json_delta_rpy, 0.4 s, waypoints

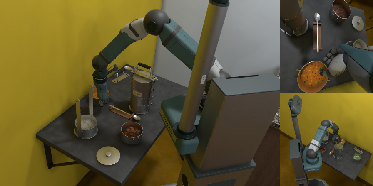R 431 398 64, 60 1 -80, -80 -1 -60, 32, tips 15 23 124, 21 70 125, 4 70 125. Base. Camera -683 583 964, 75 -27 -60, -27 -96 9

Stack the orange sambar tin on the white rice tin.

{"arm": {"position": {"x": 0.0, "y": 0.0, "z": -24.0}, "rotation": {"roll": 0.1, "pitch": 0.1, "yaw": -0.3}, "thumb": {"thumb_x": 0.0, "thumb_y": 0.1, "thumb_z": 0.0}, "index": {"index_x": -0.1, "index_y": 0.9, "index_z": -0.1}, "middle": {"middle_x": 0.0, "middle_y": 0.1, "middle_z": 0.0}}, "base": {"forward": -0.1, "left": 0.0, "turn_left": 0.0}}
